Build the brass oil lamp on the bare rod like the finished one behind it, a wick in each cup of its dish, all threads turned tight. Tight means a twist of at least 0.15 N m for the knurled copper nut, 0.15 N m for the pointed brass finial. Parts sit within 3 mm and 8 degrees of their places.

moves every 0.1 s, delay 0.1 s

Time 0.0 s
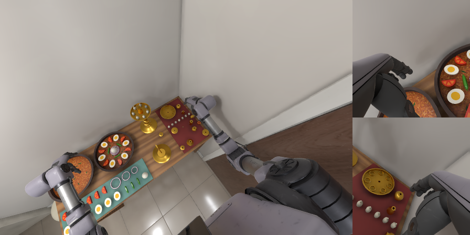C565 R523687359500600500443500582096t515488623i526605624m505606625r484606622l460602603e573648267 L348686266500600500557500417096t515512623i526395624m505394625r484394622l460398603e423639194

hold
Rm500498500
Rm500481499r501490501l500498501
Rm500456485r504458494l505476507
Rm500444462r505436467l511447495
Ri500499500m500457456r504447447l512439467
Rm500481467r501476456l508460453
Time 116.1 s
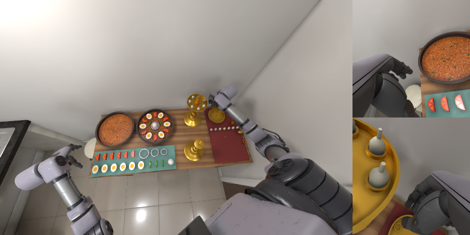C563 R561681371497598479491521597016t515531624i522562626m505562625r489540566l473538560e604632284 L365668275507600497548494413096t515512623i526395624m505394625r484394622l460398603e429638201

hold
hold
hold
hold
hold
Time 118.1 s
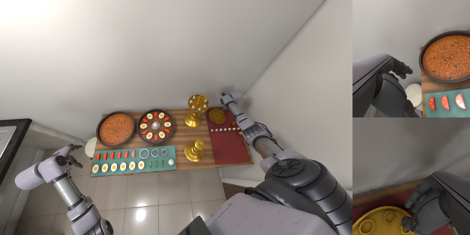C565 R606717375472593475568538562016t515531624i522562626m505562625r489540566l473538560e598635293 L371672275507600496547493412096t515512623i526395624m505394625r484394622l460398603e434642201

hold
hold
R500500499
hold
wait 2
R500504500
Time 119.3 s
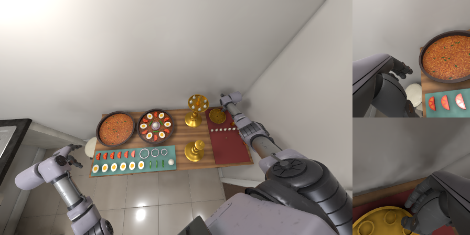C565 R606722374472593475568538562016t515531624i522562626m505562625r489540566l473538560e594635295 L371672275506600496547493412096t515512623i526395624m505394625r484394622l460398603e434642201

R500507500
R500504500
hold
hold
hold
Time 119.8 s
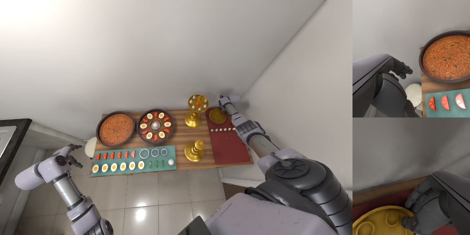C565 R606725374472593475568538563016t515531624i522562626m505562625r489540566l473538560e591635298 L371672275507600496547493412096t515512623i526395624m505394625r484394622l460398603e434642201

Rt500504500i500496500m500497500
Rt500505500i499494500m500495500
Rt500505500m500495500
Rt500505500i499494500m500495500
Rt500505500i499494500m500495500
Rt500505500i499494500m500495500
Rt500505500i500498499m500495500
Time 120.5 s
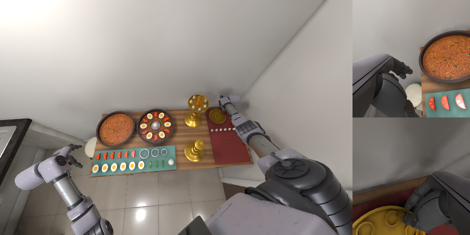C565 R606725374472593475568538563002t515538625i521555626m505555625r489540566l473538560e591635298 L371672275507600496547493412096t515512623i526395624m505394625r484394622l460398603e434642201

Rt501506498i500494498m500497498
Rt502518492i499488495m500492495r500500497l500500498
Rt504529485i499484493m500487492
Rt504532483i499484492m500487492r500500497l500500497
Rt505534483i499483492m500487493r500500497
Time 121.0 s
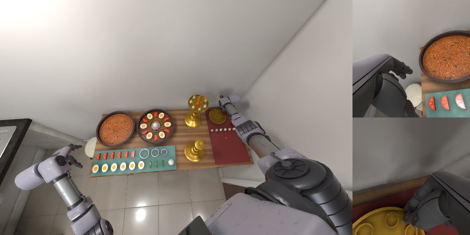C565 R606725374472593475568537563000t514539624i521551626m505551624r489540563l473538558e591635298 L371672275507600496547493412096t515512623i526395624m505394625r484394622l460398603e434642201

R499496500502500497500r500500497l500500498
R498491498506500493500l500500498
R496487496510499489500r500500497l500500498
R494483494514499485500
R490478492516500483500t506532484r500501497l500501498
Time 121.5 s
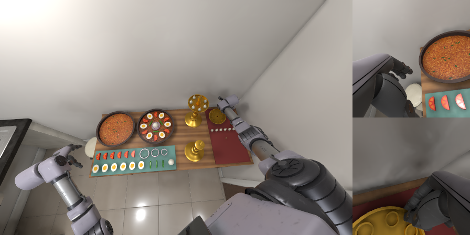C565 R606722374482597483571525566000t514540624i521552626m505551625r489540560l473538555e596639289 L371672275507600496547493412096t515512623i526395624m505394625r484394622l460398603e434642201

R488475490516500483500
R487474490517500483500
R486475488517500483500r500501499l500501498
R484477487516500483500
R483476485516500482500
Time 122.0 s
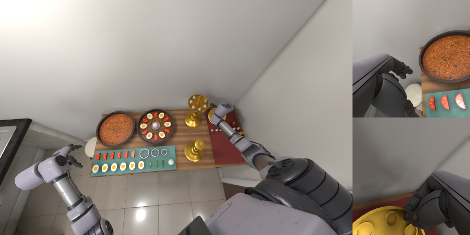C565 R600709368518597516571476566000t514540624i521552626m505552625r488542557l472539552e597648267 L371672275507600496547493412096t515512623i526395624m505394625r484394622l460398603e434642201

R481478484517500482500r500501499l500501499
R481483483516500482500
R480486483516500483500
R480488483515500484500
R484491486513499486500
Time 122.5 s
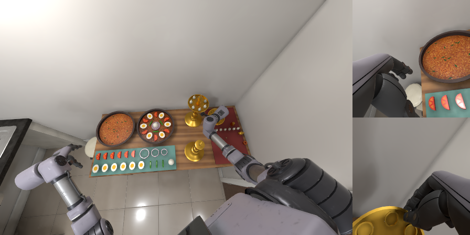C565 R591699360548577543557436551000t514540624i521551626m505551625r488543556l472540551e586653256 L371672275506600496547493412096t515512623i526395624m505394625r484394622l460398603e434642201

R488494491509499490500
R493490496505500495500t506533483m500489494
R497482499
R500474500500495500500
R502473498500486500500
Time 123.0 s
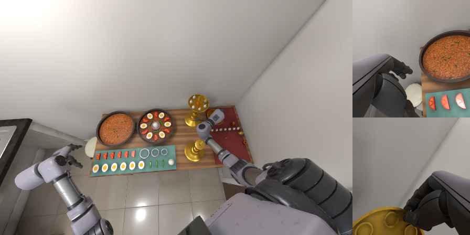C565 R586693356556564552547424544000t515539625i521551626m505550624r488543556l472540551e586653253 L371672275506600496547493412096t515512623i526395624m505394625r484394622l460398603e434642201

R500472493500478500500
R495467487500472500500
R488464484500475500500
R484466484499485501500
R485473489500493501500
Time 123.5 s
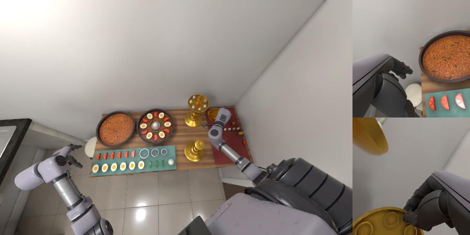C565 R583678352533565569527424558000t515539625i521551626m505550624r488543556l472540551e606647241 L371672275507600496547493412096t515512623i526395624m505394625r484394622l460398603e434642201

R490481493500496500500
R497490497
Rt506534483m500491495
hold
hold
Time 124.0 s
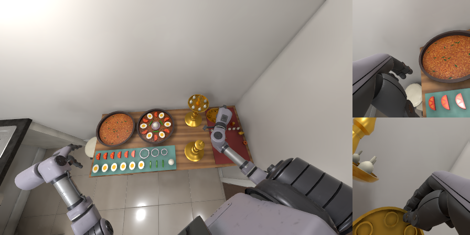C565 R579671348528565570524424561000t515539625i521551625m505550624r488543556l472540551e609645237 L371672275507600496547493412096t515512623i526395624m505394625r484394622l460398603e434642201

B497501500
B490504500
R500498499 B479509500
B468513500
B458516499
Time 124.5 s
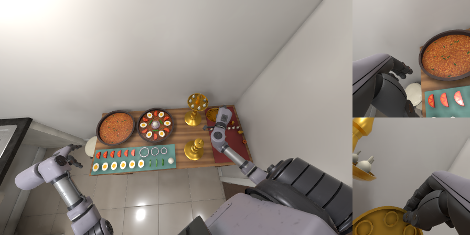C563 R572667349527565571523424561000t515539625i521551626m505550624r488543556l472540551e604641237 L365668273507600496548494412096t515512623i526395624m505394625r484394622l460398603e429638199

R501499498 B451519499
B445521500
B440523500
R500498499 B440523500
B440523499
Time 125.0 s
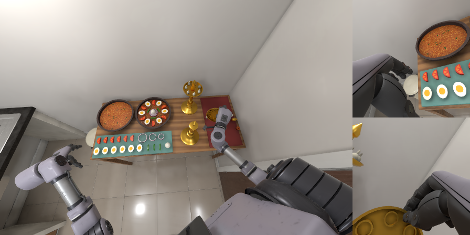C565 R573669343528565571523424561000t515539625i521551626m505550624r488543556l472540551e604642231 L366670268507600496547493412096t515512623i526395624m505394625r484394622l460398603e429640194

B442522499
B448520500
B455518500
Rt506535482i499484493m500492496 B463515500
B472511500
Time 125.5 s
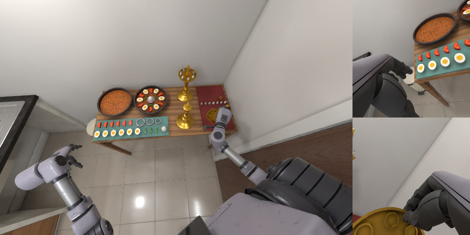C564 R577668340529565570524424561000t515539625i521550625m505550624r488543556l472540551e606642226 L368669269506600496545493411096t515512623i526395624m505394625r484394622l460398603e431639193

B482507500
hold
hold
hold
hold
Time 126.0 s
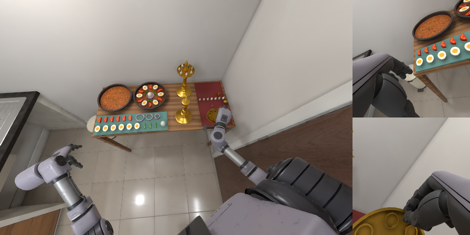C565 R572668345528565571523424561000t515539625i521550626m505550625r488543556l472540551e603642233 L365670271506600496547494412096t515512623i526395624m505394625r484394622l460398603e428640197

hold
hold
hold
hold
R491489502500498500500
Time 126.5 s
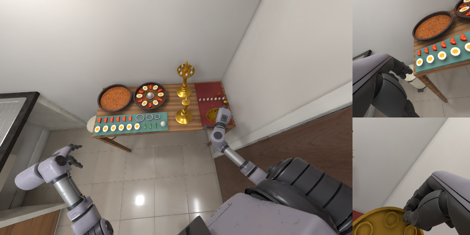C565 R572668345528565571523424561000t515539625i521551626m505550625r488543556l472540551e603642233 L365670270507600496547493412096t515512623i526395624m505394625r484394622l460398603e428640196

R481478504500495500500
R470466507499489501500
R462458509499484501500
R457452510500480501500
R457451510500479501500
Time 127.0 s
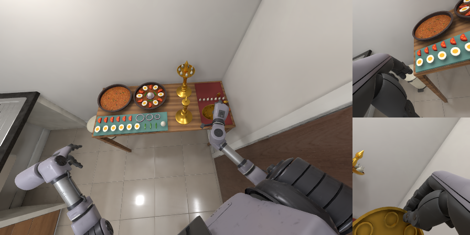C565 R557654348514566574512425565000t515539625i521550626m505550625r488543556l472540551e600644235 L365670270507600496547493412096t515512623i526395624m505394625r484394622l460398603e428640196

R461456508499482500500
R465461508500486500500
R475472505500491501500
R486483503500496501500
R495492501500498500500
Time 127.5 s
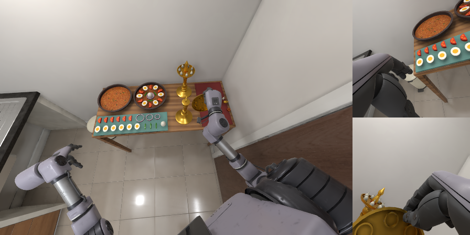C565 R539635352494566575496425566000t515539625i521551626m505550625r488543556l472540551e589648240 L365670270506600496547493412096t515512623i526395624m505394625r484394622l460398603e428640197

hold
hold
R500498500
R498498500
R489498500
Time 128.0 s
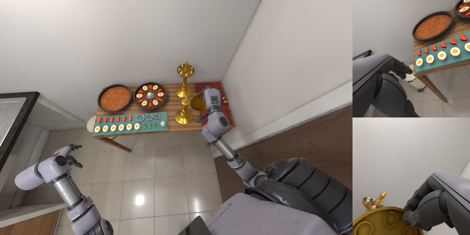C565 R538634352494566575495425566000t515539625i521551626m505550625r488543556l472540551e589649240 L365670270507600496547493412096t515512623i526395624m505394625r484394622l460398603e428640196

R477499499
R465499499499499500500
R461499501498498500500
R464498507499497500500
R472497512499498499500t506536481m500493496
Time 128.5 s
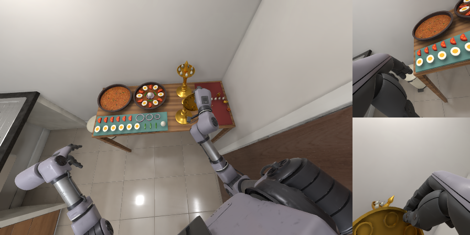C565 R522635352493567574493426567000t515539625i521550626m505550625r488543556l472540551e560653235 L365670270506600496547493412096t515512623i526395624m505394625r484394622l460398603e428640197

R484497514499499499500
R493497514
R499498511
R500497510499500500500
R500498508495500500500
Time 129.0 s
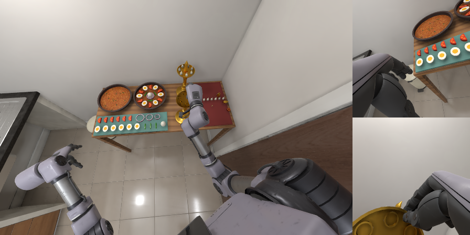C565 R516635359492568573492427567000t515539625i521551626m505550625r488543556l472540551e556653243 L365670270507600496547493412096t515512623i526395624m505394625r484394622l460398603e428640196

R500497508491500500500
R499496510487500499500
R499497513484500499500
R499498514482500498500
R499499513481500498500
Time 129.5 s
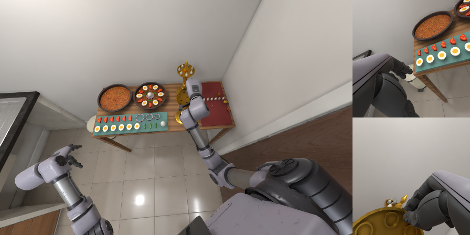C565 R516636364493580559491440580000t515539625i521551626m505550625r488543556l472540551e551652252 L365670270506600496547493412096t515512623i526395624m505394625r484394622l460398603e428640196

R498500513481500498500
R499501514482500498500
R499502514481500499500
R499504513481500499500
R499505513482500498500
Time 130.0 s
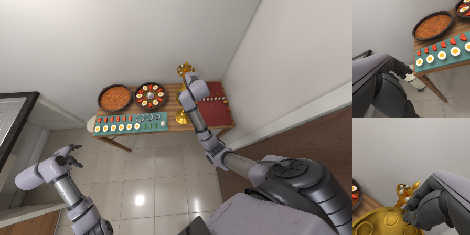C565 R515638369495596528489471595000t515539625i521551626m505551625r488543556l472540551e549646273 L365670270506600496547493412096t515512623i526395624m505394625r484394622l460398603e428640196

R499507512481500498500
R500508511481500498500
R500510511481500498500
R499512509483500499500
R499513507484500499500
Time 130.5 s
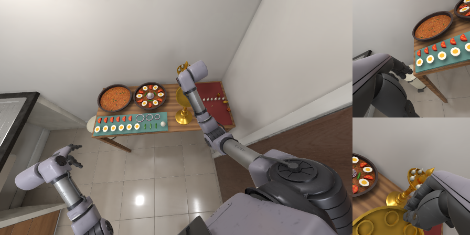C565 R515643374498600494489506599000t515540624i521552626m505552625r488543556l472540551e547637290 L365670270506600496547493412096t515512623i526395624m505394625r484394622l460398603e428640196

R500510505488500499500
R500506502493500499500
hold
R500500499499500500500i498481491m500490495
hold
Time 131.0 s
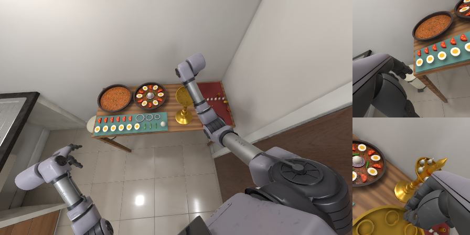C565 R515648376500597476489523597000t515541624i521553626m505553625r488543556l472540551e545631297 L365670270507600496547493412096t515512623i526395624m505394625r484394622l460398603e428640196

hold
R500500500499500500500
R500502500498500500500
R500503500497499500500
R500503499497499499500
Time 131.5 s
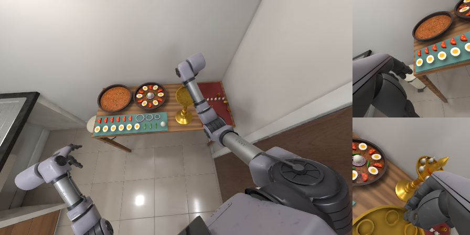C565 R515649376500597474488526596000t515541624i521553626m505552625r488543556l472540551e545630298 L365670270507600496547493412096t515512623i526395624m505394625r484394622l460398603e428640196

R500507499
R499512499499500500500
R500515499
R500515499
R500515499
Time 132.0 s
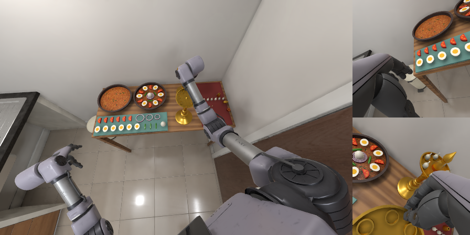C565 R515655376501596472488528595000t515541624i521554626m505553625r488543556l472540551e546632296 L365670270507600496547493412096t515512623i526395624m505394625r484394622l460398603e428640196

R500514500
R500512500498500500500
R500510501496500500500
R500509502493500499500
R499507502491500499500
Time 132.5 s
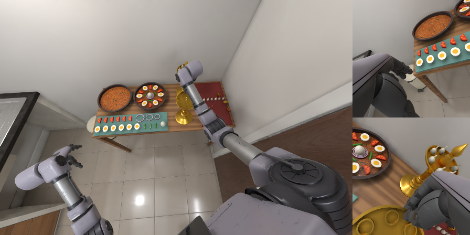C565 R515661376501595468488531594000t515541624i521553626m505553625r488543556l472540551e546632296 L365670270507600496547493412096t515512623i526395624m505394625r484394622l460398603e428640196

R499505502492500499500
R500504501495500500500
R500502501497500500500
R500501500498500500500
hold
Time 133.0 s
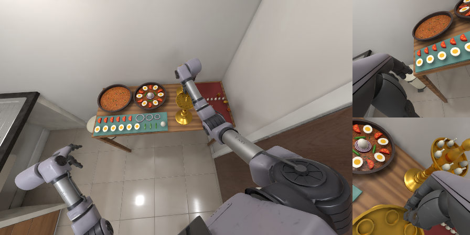C565 R515664377502591459488541590000t515541624i521553626m505552625r488543556l472540551e544628300 L365670270507600496547493412096t515512623i526395624m505394625r484394622l460398603e428640196

R500499500
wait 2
R500501500t503518493i499489496m500495498
Rt500501500i500499500m500499500
Rt500499500i500501500m500501500
hold
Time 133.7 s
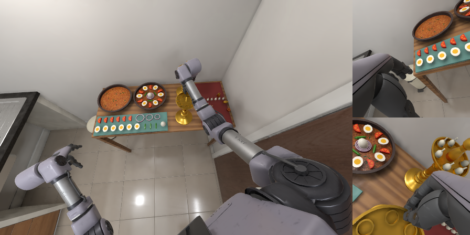C565 R515664377501591459488541590000t515540624i521554627m505553625r488543556l472540551e544628300 L365670270507600496547493412096t515512623i526395624m505394625r484394622l460398603e428640196

Rt500500499i500501499m500501499
Rm500501500
Rt500496500i500505500m500505500
Rt500491500i501510499m500509500r500498505l500499504
Rt500491500i501508499r500499505l501497505
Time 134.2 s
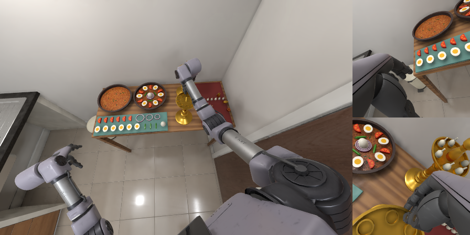C565 R515664377501591458488541590003t515538624i521557626m505556625r488543556l472540551e544628300 L365670270507600496547493412096t515512623i526395624m505394625r484394622l460398603e428640196

Rt500495500i500504499m500504500r500500506l501498506
Rt500499500i500499500r500499506l500499504
Rl500500503
R503494500l500500502
R508483500r500500502
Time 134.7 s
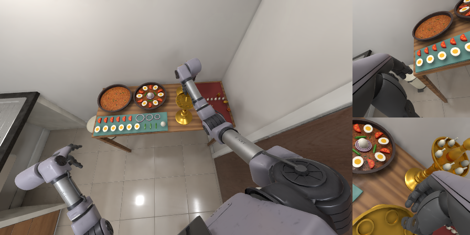C565 R515664377501591458488541590017t515531624i522563625m505563625r489540564l473538558e544628300 L365670270507600496547493412096t515512623i526395624m505394625r484394622l460398603e428640196

R512473501r500500501
R515468502
R514470502
R510478501
R505488500
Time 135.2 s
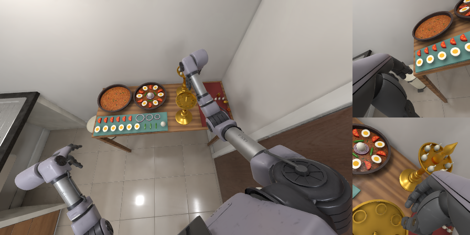C565 R521649377501591459488541590017t515531624i522562625m505563625r489540566l473538559e549625304 L365670270507600496547493412096t515512623i526395624m505394625r484394622l460398603e428640196

hold
hold
hold
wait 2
R500500501
hold
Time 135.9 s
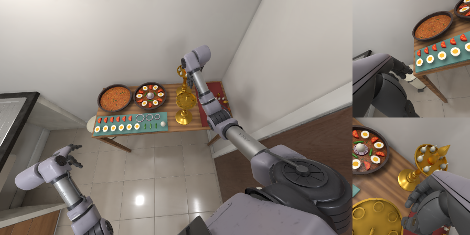C565 R522648377501591458488542590017t515531624i522562625m505563625r489540566l473538559e549624305 L365670270507600496547493412096t515512623i526395624m505394625r484394622l460398603e428640196

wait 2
Rt500499501i500502501m500499500
Rt500490502i501513503m500493496
Rt500475502i503528502m500482476
Rt500466500i503533500m500482461
Rt500468497i503530496m500488460
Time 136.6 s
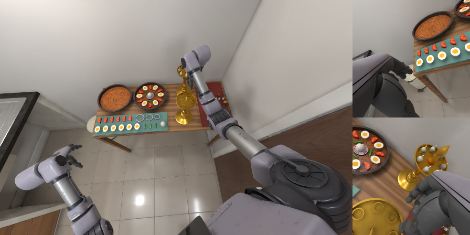C565 R522648377501591458488541590042t515509627i524588628m505545602r489540566l473538559e549624305 L365670270507600496547493412096t515512623i526395624m505394625r484394622l460398603e428640196

Rt500478496m500498473
Ri501507498
Rm500501494
hold
hold
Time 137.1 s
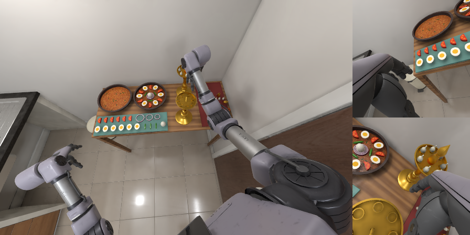C565 R522648377501591458488541590071t515488623i526604625m505543575r489540566l473538559e549624305 L365670270507600496547493412096t515512623i526395624m505394625r484394622l460398603e428640196

hold
R509508497500498500500t500508502i499496501
R520517492501496500500t500512502i499493501
R533528486501489502500t500514501i499490500
R540534483501480503500t500512500i499490500
R540535482502471505500t500509500i499490500
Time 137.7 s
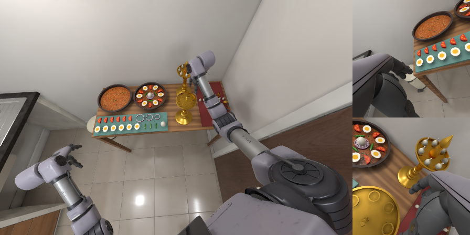C565 R530655374504591460480540589057t515499625i525597626m505543574r489540566l473538559e560630301 L365670270507600496547493412096t515512623i526395624m505394625r484394622l460398603e428640196

R536533481502465506500t500509500i499490500
R531529481501462507500t500506500i499489500
R526525483500463507500t500504500i500496500
R524522485499463507500t500503500i500496500
R524521485498463507500t500506500i499493500m500500499r500500499
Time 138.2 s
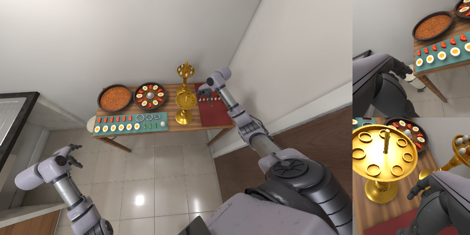C565 R549671365518593469427534560037t515511625i524582626m505543574r489540566l473538559e589631293 L365670270507600496547493412096t515512623i526395624m505394625r484394622l460398603e428640196

R524520486497463507500t500498500i500499500m500500501r500499500
R523520486497463506500t500500499i500500499m500500501r500500501
R524520487496463506500t500499500i500502500m500500501r500500501
R527520486495463505500
R529520485495465504500
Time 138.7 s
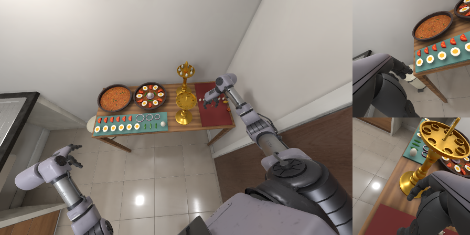C565 R564684356525595480403523489034t515512624i523580625m505543575r489540567l473538559e594627295 L365670270507600496547493412096t515512623i526395624m505394625r484394622l460398603e428640196

R529521485495468502500
R522517488496478501500
R513510493498488500500
R507504497
hold
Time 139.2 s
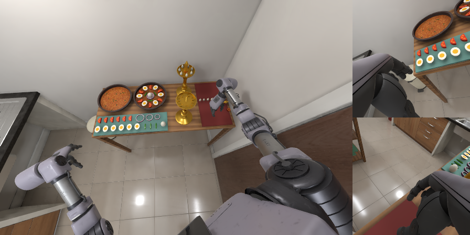C565 R575692351529595485415518450034t515513625i523580626m505543575r489540567l473538559e590628296 L365670270507600496547493412096t515512623i526395624m505394625r484394622l460398603e428640196

hold
R500500500500500500500
B501500500
R500500500 B507498500
B517494500
B530489500
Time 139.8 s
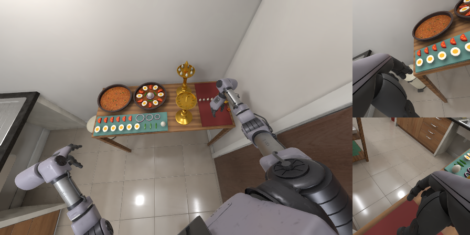C565 R576693351529594485416518449034t515513625i523580626m505543575r489540567l473538559e590628298 L364670271507600496547493412096t515512623i526395624m505394625r484394622l460398603e427640199

B541486500
B549483499
B555481499
B559480500
B560480500
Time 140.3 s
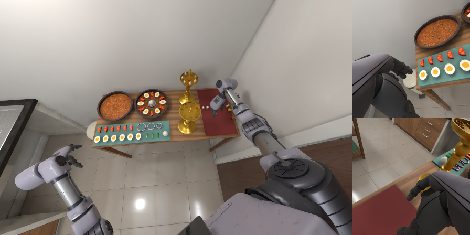C566 R578692348529594485416518450034t515513625i523580626m505543575r489540567l473538559e592628293 L366669269506600496546493412096t515512623i526395624m505394625r484394622l460398603e429639195

B558480500
B552482500
B545484500
B535488499
B524492499
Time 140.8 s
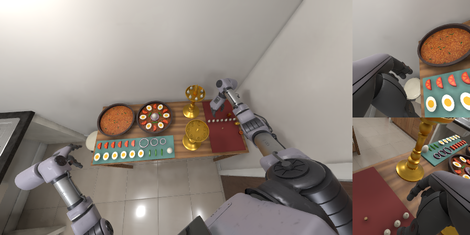C565 R578692356529594485415518450034t515513625i523580626m505543575r489540567l473538559e592628300 L366670278506600496546494411096t515512623i526395624m505394625r484394622l460398603e429640203

B512496500
hold
hold
hold
hold
